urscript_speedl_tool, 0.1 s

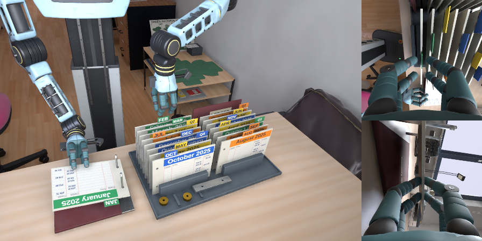R -280 630 586, 39 1 -92, 13 -99 4, 0, tips 19 -6 130, 19 9 131, -19 8 131, -19 -6 130. L -27 490 733, 0 100 0, 42 0 -91, 16, tips 19 16 131, 19 -16 131, -19 -16 131, -19 16 131. Base. Camera 1438, 4 59 81, 100 -6 0

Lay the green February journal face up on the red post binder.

speedl(in_tool([0.000, 0.000, 0.000, 0.00, 0.00, 0.00]), a=5) # right
rq_move(255) # right
set_thumb([0.000, 0.000, 0.000]) # right
set_index([0.000, 0.000, 0.000]) # right
set_middle([0.000, 0.000, 0.000]) # right
set_ring([0.000, 0.000, 0.000]) # right
speedl(in_tool([0.006, -0.003, 0.003, 0.00, 0.00, 0.00]), a=5) # left
rq_move(219) # left
set_thumb([0.000, 0.000, 0.000]) # left
set_index([0.000, 0.000, 0.000]) # left
set_middle([0.000, 0.000, 0.000]) # left
set_ring([0.000, 0.000, 0.000]) # left
set_base([0.000, 0.000, 0.00])
